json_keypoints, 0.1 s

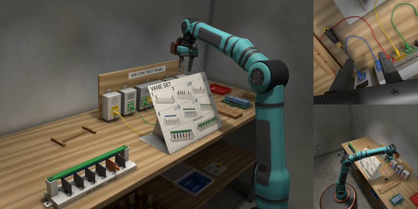R 730 -152 253, -1 8 -100, 24 97 8, 48. Base. Camera -306 1039 649, 67 -65 -36, -67 -74 6
{"arm": {"points": [730.5, -161.1, 373.0, 721.4, -184.2, 250.8, 737.8, -118.8, 255.9]}, "base": [0.0, 0.0, 0.000]}

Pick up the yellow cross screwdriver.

{"arm": {"points": [709.1, -220.6, 320.2, 705.9, -244.6, 197.9, 711.3, -177.5, 203.2]}, "base": [0.0, -0.1, 0.000]}
